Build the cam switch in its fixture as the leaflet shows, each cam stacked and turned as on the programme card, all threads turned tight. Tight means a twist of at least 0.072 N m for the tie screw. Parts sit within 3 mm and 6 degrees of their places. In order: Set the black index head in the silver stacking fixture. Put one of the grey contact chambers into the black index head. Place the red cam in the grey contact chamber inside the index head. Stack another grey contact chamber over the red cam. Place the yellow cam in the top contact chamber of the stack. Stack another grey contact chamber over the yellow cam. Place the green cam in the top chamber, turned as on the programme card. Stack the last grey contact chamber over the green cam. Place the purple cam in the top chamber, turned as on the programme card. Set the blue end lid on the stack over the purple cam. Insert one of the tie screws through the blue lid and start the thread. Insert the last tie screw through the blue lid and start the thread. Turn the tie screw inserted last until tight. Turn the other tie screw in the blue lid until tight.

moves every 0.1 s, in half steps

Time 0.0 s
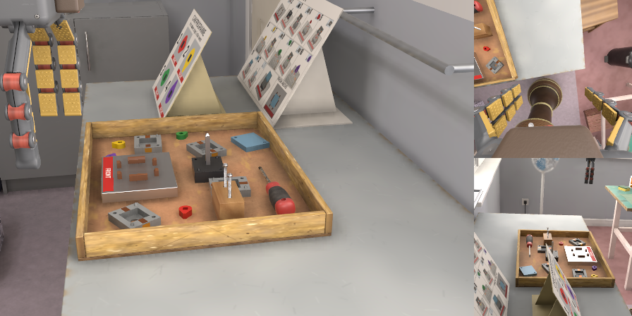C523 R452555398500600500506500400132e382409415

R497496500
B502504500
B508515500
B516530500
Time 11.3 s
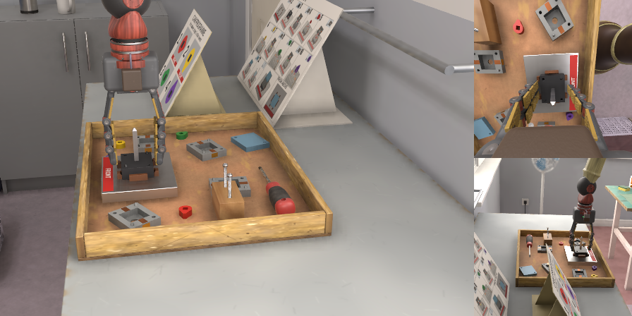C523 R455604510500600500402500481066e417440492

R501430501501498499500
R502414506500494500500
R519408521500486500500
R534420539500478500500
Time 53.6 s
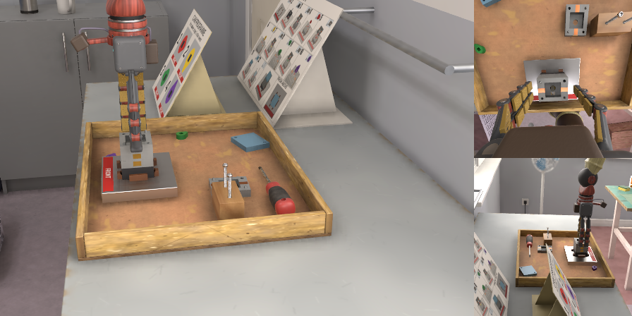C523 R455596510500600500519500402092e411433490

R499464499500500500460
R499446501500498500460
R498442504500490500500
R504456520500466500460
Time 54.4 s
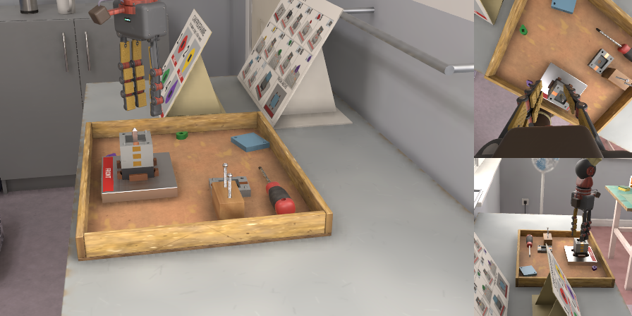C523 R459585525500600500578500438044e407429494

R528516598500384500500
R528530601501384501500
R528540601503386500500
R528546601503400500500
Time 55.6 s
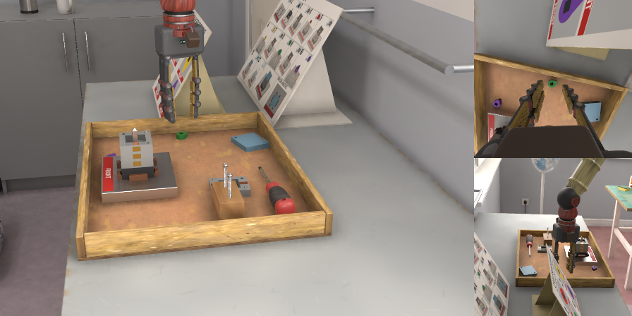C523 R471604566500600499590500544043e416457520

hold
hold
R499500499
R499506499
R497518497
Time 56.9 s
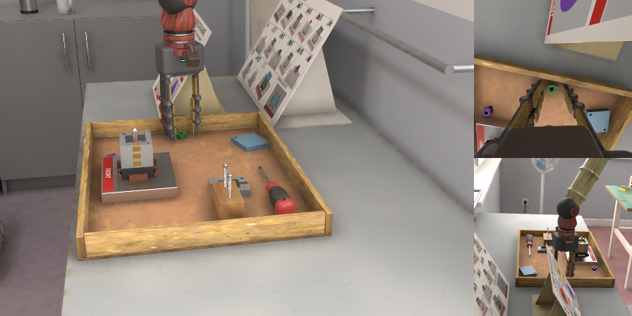C523 R471613566500600500590500544043e418464521

R499496499503500500475
Re513504512
R497496497500500500500
hold
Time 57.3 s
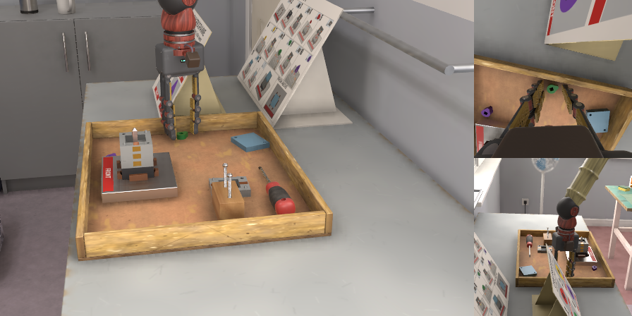C523 R471613566500600500590500544039e418463522

hold
hold
hold
hold
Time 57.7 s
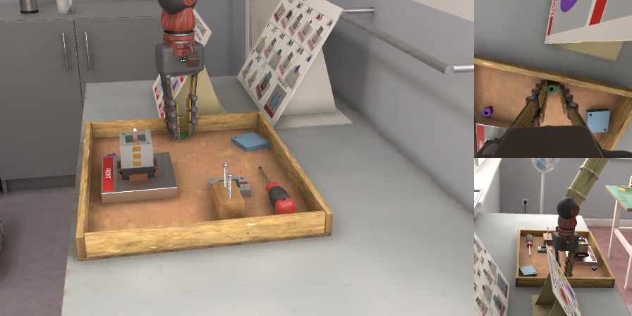C523 R471613566500600500590500544026e418463522

hold
hold
R499490499500500500490
R499478499
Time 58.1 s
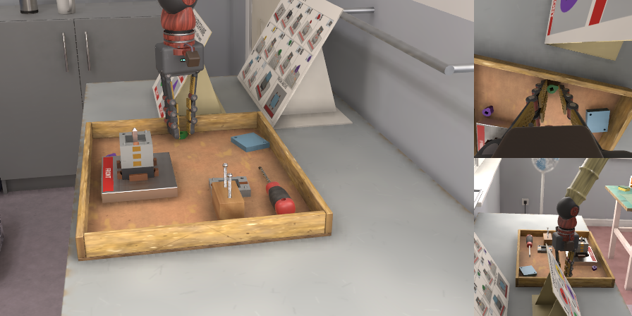C523 R471613566500600500590500544025e418463522

R495456491500492500500
R493432480500480500500
R488414460501464499500
R483408438500446500500
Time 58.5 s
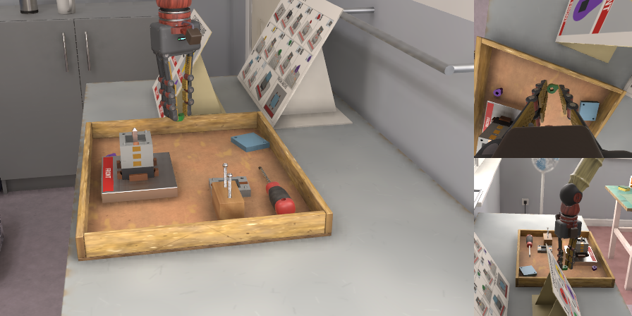C523 R469599561501600501580499559025e415452517

R475412418499434501500
R471422400499426501500
R466444389499424501500
R465468385499424501500
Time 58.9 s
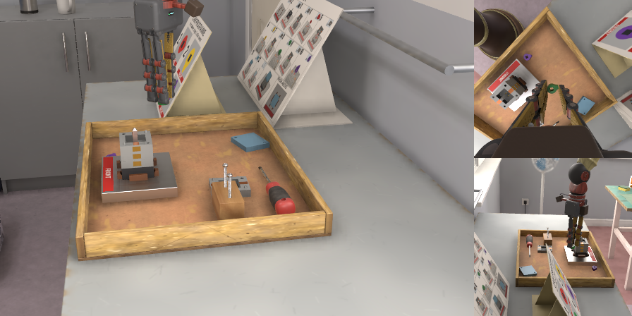C523 R463586540501600501541499591025e410435505

R465488385499432501500
R466494386499446501500
R468498395497464500500
R473498412497482500500
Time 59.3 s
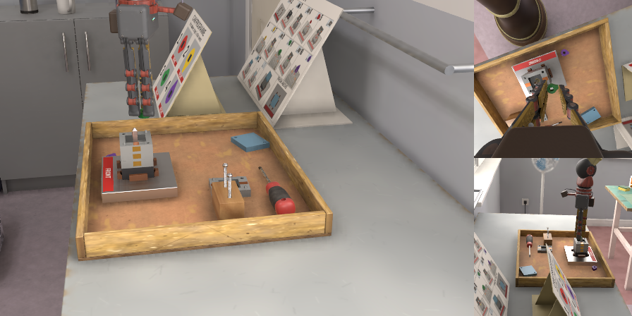C523 R457585519500600501508499600025e407428493

R480498435
R486498457
R492498475
hold
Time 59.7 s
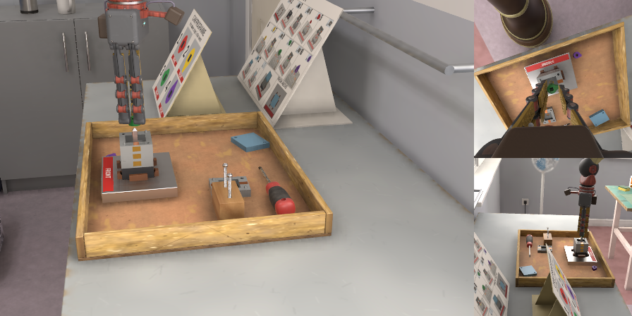C523 R455585511500600500507500600025e406426488

R499496496500500500500
hold
hold
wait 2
R496500498500502500500
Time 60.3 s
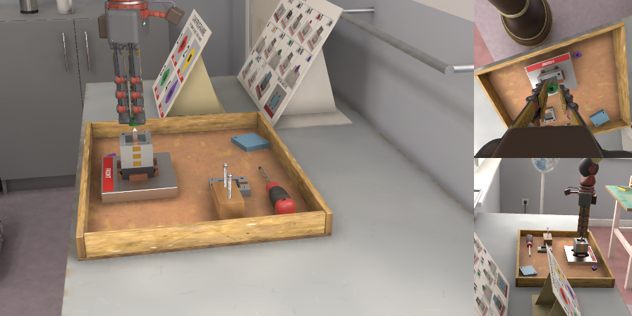C523 R455585511500600500507500600025e406426488

R496508498
R496518498
R499526499
R499528499
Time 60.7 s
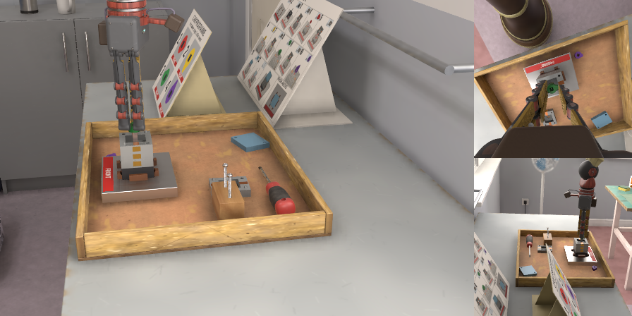C523 R455589511500600500508500600025e408428489

R497522497
R497514497
R497506497
hold
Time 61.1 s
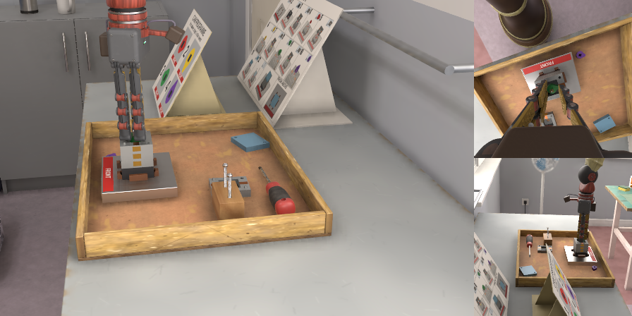C523 R455593511500600500508500600025e410431490

hold
R499496499
R499496499500500500510
R499496499500500500507
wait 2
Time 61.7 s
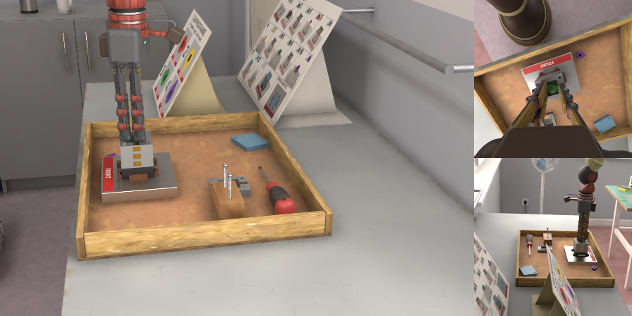C523 R455593511500600500508500600025e410431490

hold
hold
hold
R497492497
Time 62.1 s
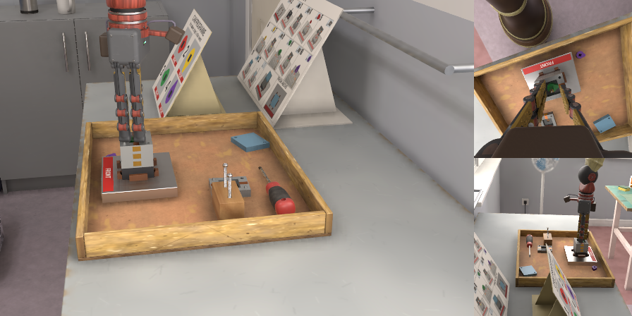C523 R455593511500600500508500600032e410431490

R497488497
R499488499
hold
R499496499
hold
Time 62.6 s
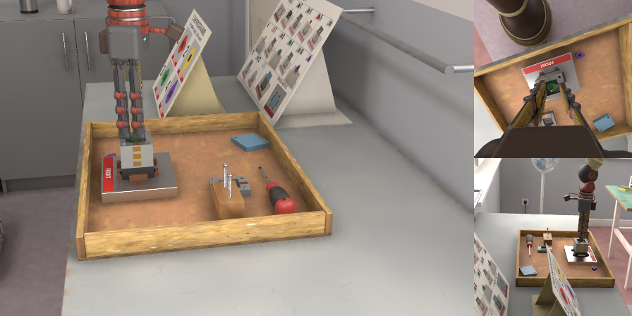C523 R455592511500600500508500600032e410430489

R499494499500500500540
R497482497500500500540
R497470497500500500540
R500466497501504499540
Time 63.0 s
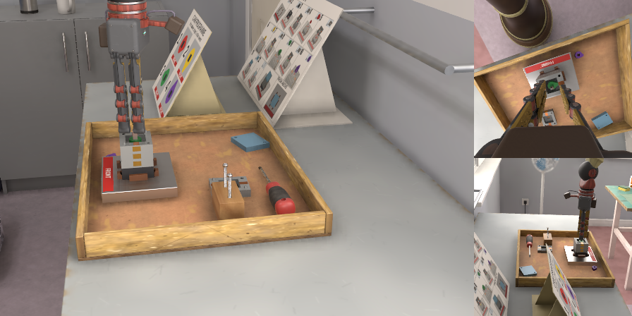C523 R455588511500600500508500600032e408428489

R503470497500510500540
R516480494500532500540
R535492491500556500540
R556498485500584500535
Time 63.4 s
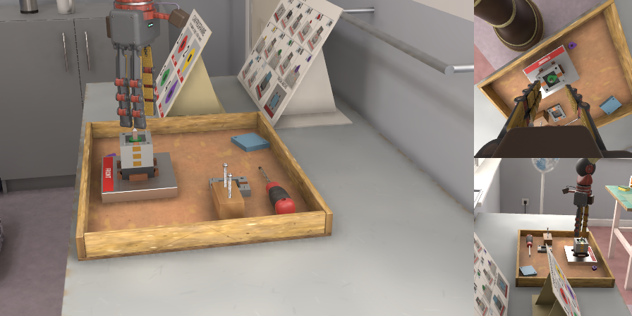C523 R460585510500600500536500593060e408427487

R573498480500602500500
R588500476500612500500
R594506473500610500500
R595524475500596500500
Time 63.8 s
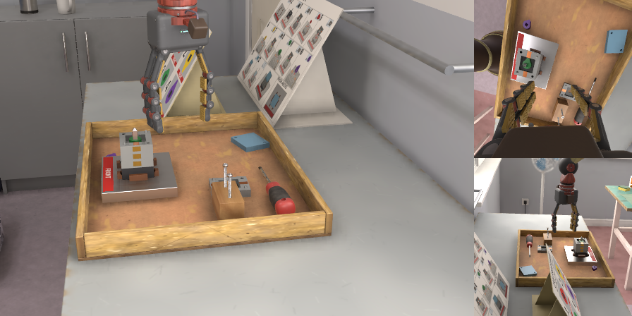C523 R478587505499600500591501542082e417433484

R592546474499576499500
R581564479499546499500
R566572481500520497500
R545558487
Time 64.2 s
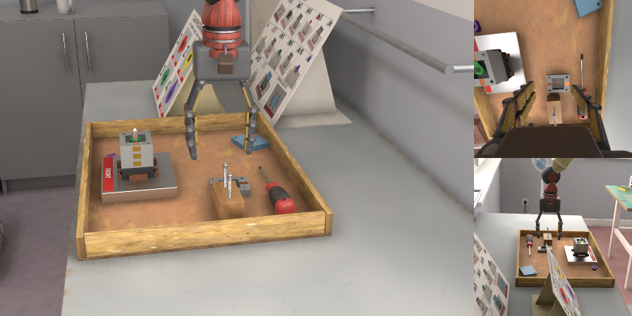C523 R495600502499600500599501514082e430448483

R526538490
R510512496
R499502499
R499496499500500497500
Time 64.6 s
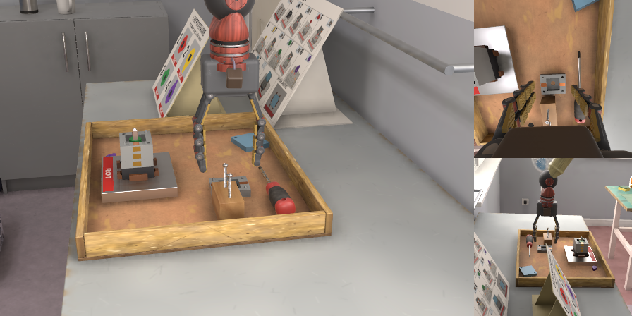C523 R497604501500600500599500515082e433453483

hold
hold
hold
hold
hold
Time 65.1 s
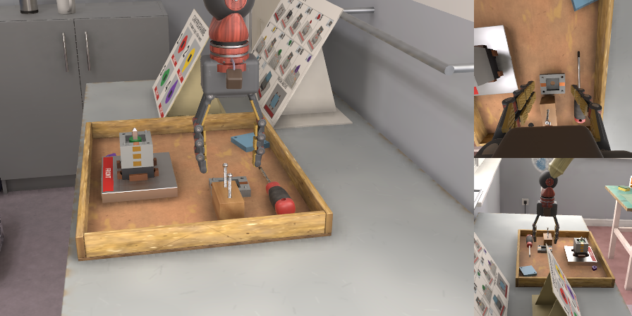C523 R497604501500600500599500514082e433453483

hold
R497500500
R497508500
R497518497
R497528497
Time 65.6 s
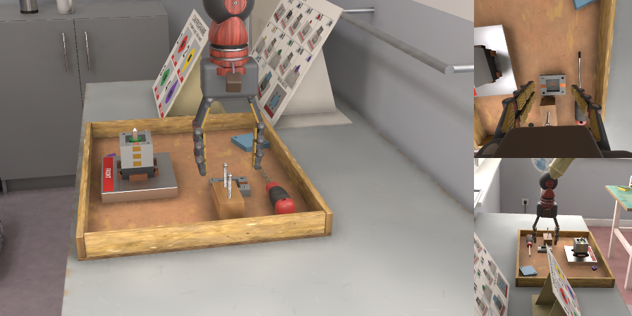C523 R497606501500600500599500515082e433454483

R497532497
R496532498
R499522499
R497514497
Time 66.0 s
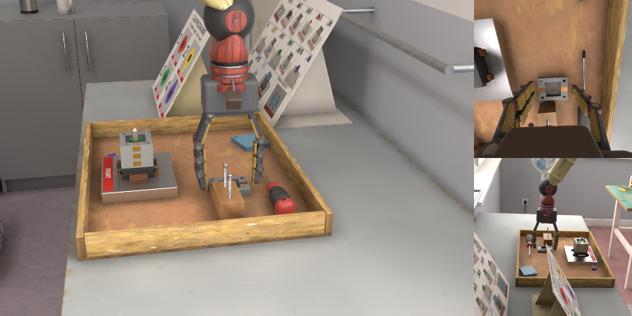C523 R497613501500600500599500515082e435459483

hold
Re515508505
hold
hold
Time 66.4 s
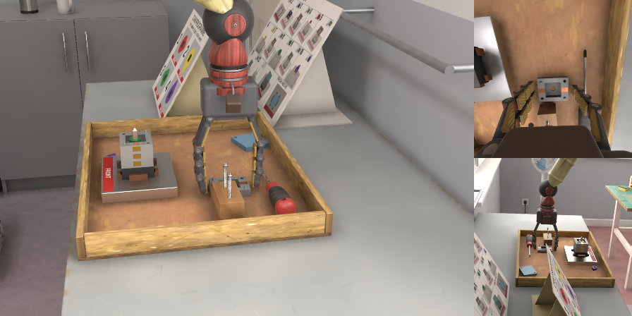C523 R497614501500600500599500514082e436460484

R499498499500500500477
hold
hold
hold
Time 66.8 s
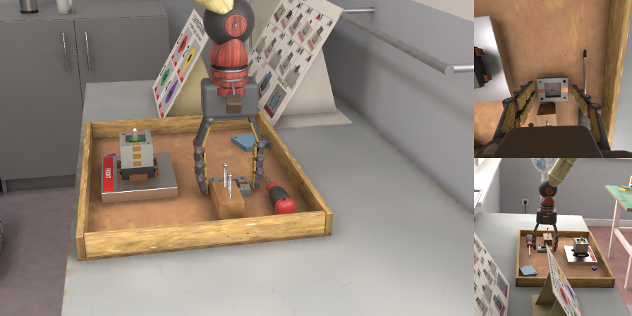C523 R497614501500600500599500514079e436460484

hold
hold
hold
hold
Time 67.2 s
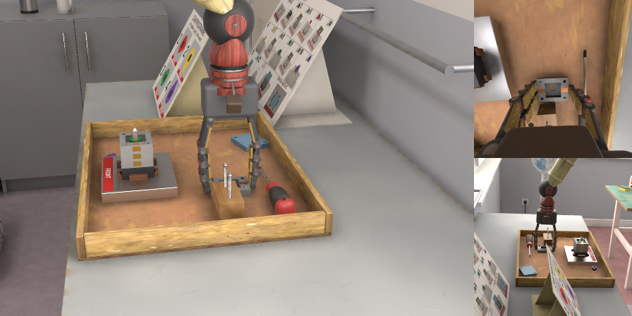C523 R497614501500600500599500514067e436460484

R497494497
R496482498
R496466498500504500500
R489442502500518500500
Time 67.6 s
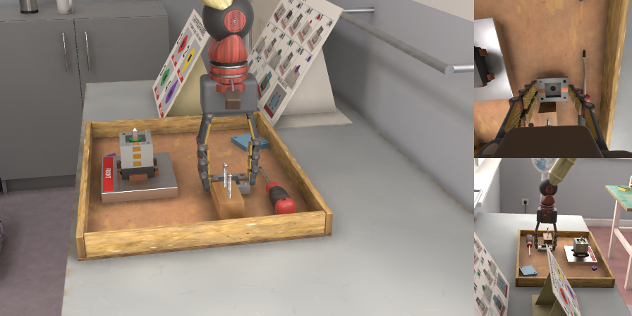C523 R497611501500600500599500514067e435457483

R479420503500538500500
R460408506500566500500
R444406509500590503500
R430418514500604503500
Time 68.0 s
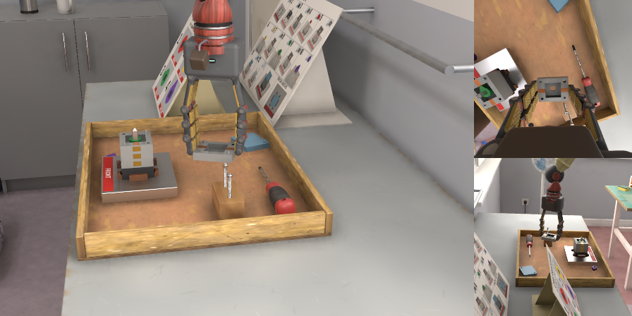C523 R489595502501600500596499471067e426442483

R421432516500608503500
R414458517500608503500
R413478516500604503500
R413494516500588503500
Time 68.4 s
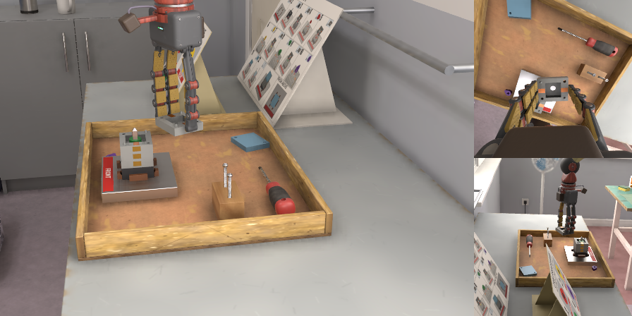C523 R473585506501600500550500414067e415431485

R415498516501568501500
R427496514501540501500
R439496509501518501500
R460496506
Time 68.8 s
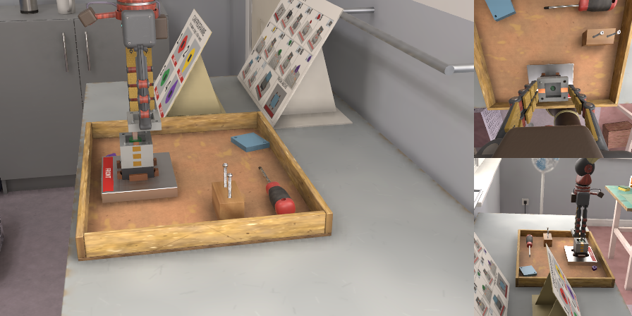C523 R458585509500600500519500402067e408426487

R474496504
R489496502
hold
hold
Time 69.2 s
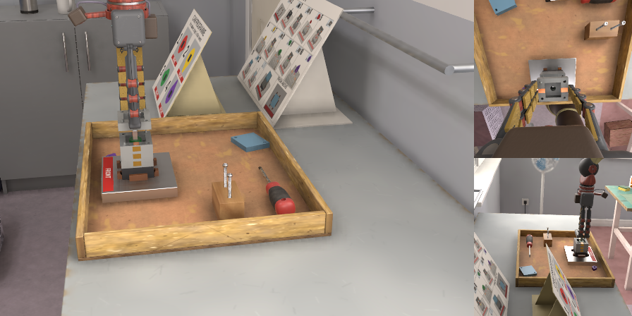C523 R455585510500600500519500402067e407426487

R497496497
hold
hold
hold
Re514504509
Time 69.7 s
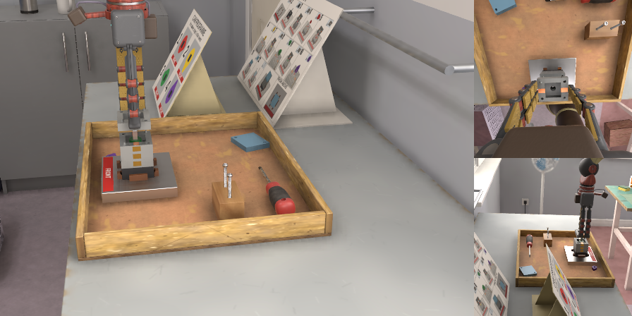C523 R455585510500600500519500402067e407425487

R499500499
R499508499
R499516499
R497522500
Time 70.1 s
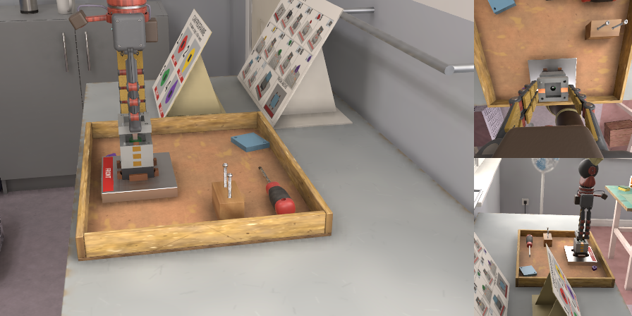C523 R455587510500600500519500402067e408427488

R497524500
R499518499
R500512497
R497504497
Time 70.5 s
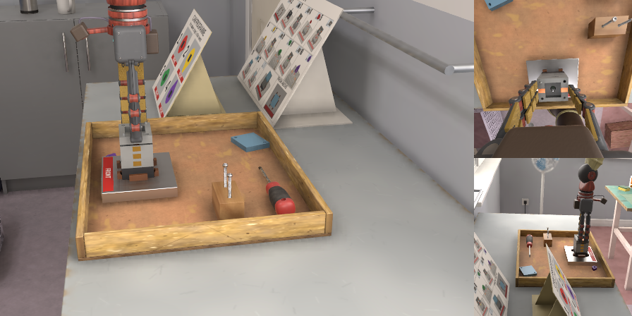C523 R455592510500600500519500402067e411430489

hold
hold
hold
R499498499500500500525
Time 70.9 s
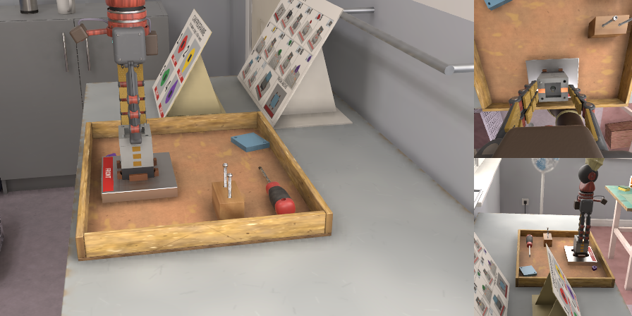C523 R455592510500600500519500402067e411430489

hold
hold
hold
hold
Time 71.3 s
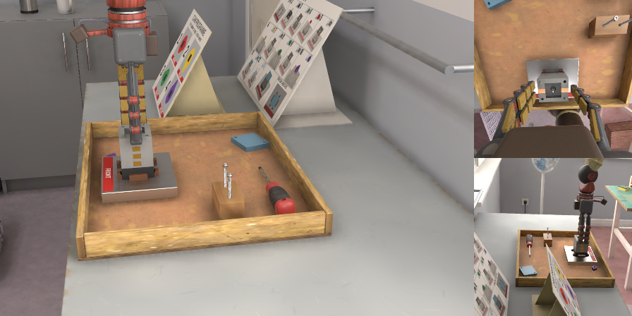C523 R455593510500600500519500402085e411430490

R497496497
hold
hold
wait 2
R499480499500500500460
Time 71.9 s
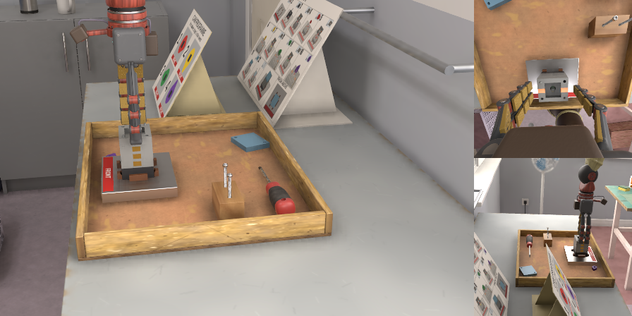C523 R455592510500600500519500402092e411430489

R499464499500498500460
R497452500500494500460
R496456501500486500500
R490470509500462500500
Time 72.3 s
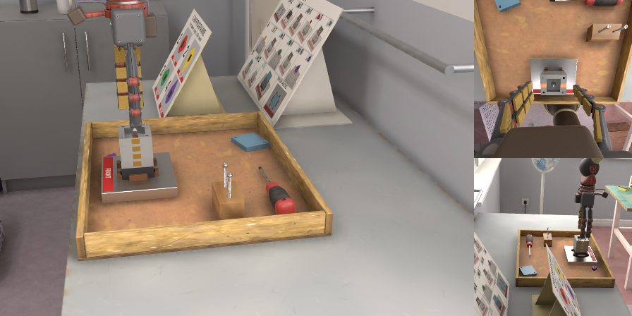C523 R455584511500600500526500404087e407425488

R483486520500434500460
R475498533500406500460
R469498543500390500460
R462500547500382500464
